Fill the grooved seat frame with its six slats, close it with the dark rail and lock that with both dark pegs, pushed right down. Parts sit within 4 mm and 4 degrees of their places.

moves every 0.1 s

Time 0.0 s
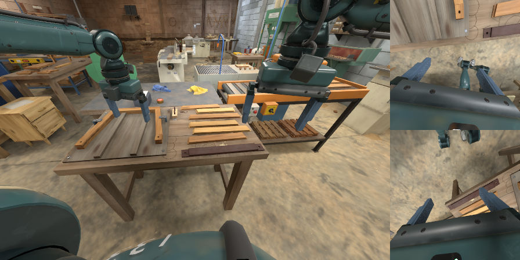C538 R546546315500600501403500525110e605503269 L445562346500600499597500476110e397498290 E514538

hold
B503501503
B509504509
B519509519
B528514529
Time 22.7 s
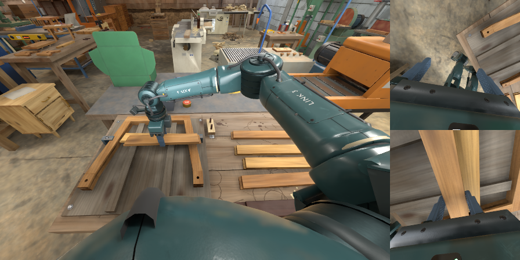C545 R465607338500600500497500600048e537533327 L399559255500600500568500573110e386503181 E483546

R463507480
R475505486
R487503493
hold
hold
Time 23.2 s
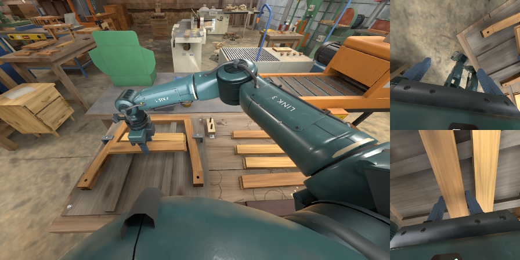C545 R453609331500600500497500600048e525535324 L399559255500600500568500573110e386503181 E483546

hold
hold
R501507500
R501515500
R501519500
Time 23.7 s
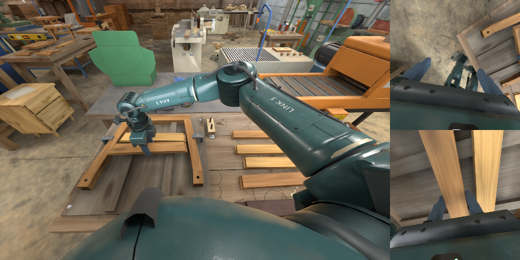C545 R453612331500600500497500600048e525536324 L399559255500600500568500573110e386503181 E483546

R500517503
R500510513
R499503524
R499502534
R499502538
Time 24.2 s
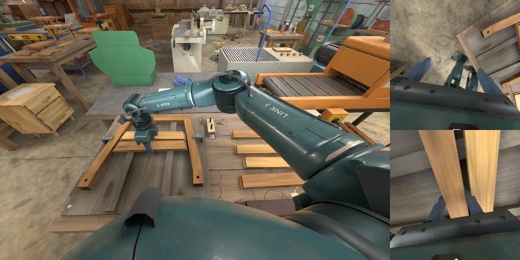C545 R453617340500600500497500600048e523541323 L399559255500600500568500573110e386503181 E483546

R500501536
R500500533500500501510
R499500526500501500506
R499500517
R499500509501500500500
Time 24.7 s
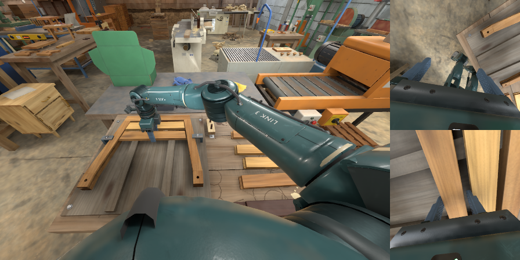C545 R452617355500600499498501600054e516545319 L399559255500600500568500573110e386503181 E483546

hold
hold
hold
hold
hold
R500490500
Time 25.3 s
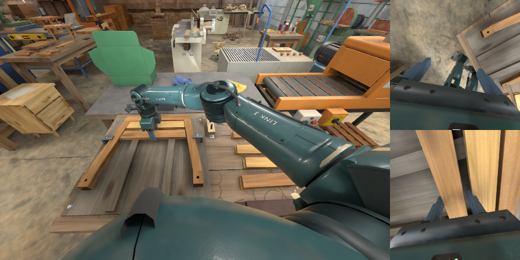C545 R453617356500600500498500600054e516545319 L399559255500600500568500573110e386503181 E483546

R501480500
R507471499
R516471497500500500508
R531479496
R545491494
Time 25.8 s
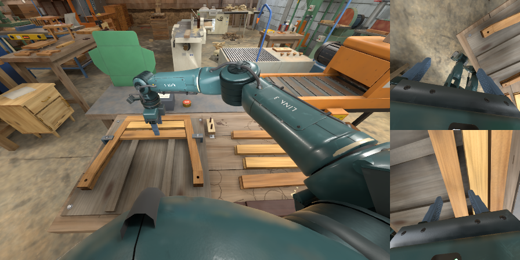C545 R462604355500600501498499600062e527536325 L399559255500600500568500573110e386503181 E483546

R553498493
R556500492
R555500492e555489505
R555501493
R556501493
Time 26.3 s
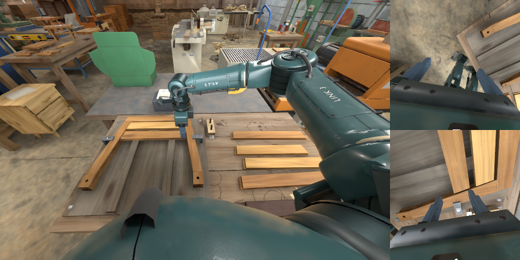C545 R491605351500600501498499600062e558531329 L399560255500600500568500573110e386504181 E483546

R557502492499501500500
R555500493
R554500493
R555500493
R555500492e546498478
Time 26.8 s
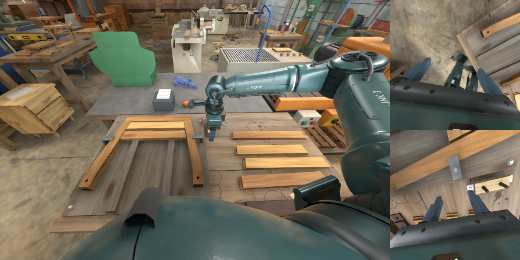C545 R520605347499600500499500600062e586530322 L399560255500600500568500573110e386504181 E483546

R555500493e546499474
R555500493e545501470
R556501493
R555502492
R554503493
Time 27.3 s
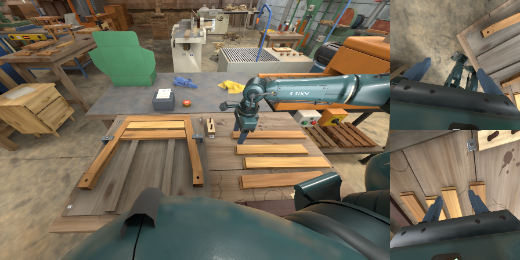C545 R550605343499600500499500600062e610531306 L399559255500600500568500573110e386504181 E483546

R555506493
R555510493
R553513493500501500500
R552516493
R549518494
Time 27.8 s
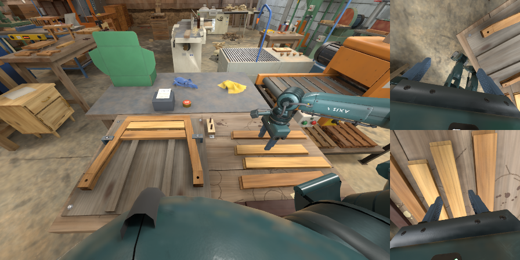C545 R578612339499600500499500600062e624537285 L399559255500600500568500573110e386504181 E483546

R538515495
R526511497
R513505499
R504502500
R500500500
hold
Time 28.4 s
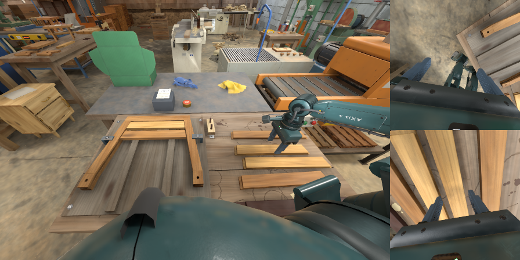C545 R588616338500600500499500600062e627539277 L399559255500600500568500573110e386504181 E483546

R500501500500500500497
R499507501
R499514502
R500518501
R500517500
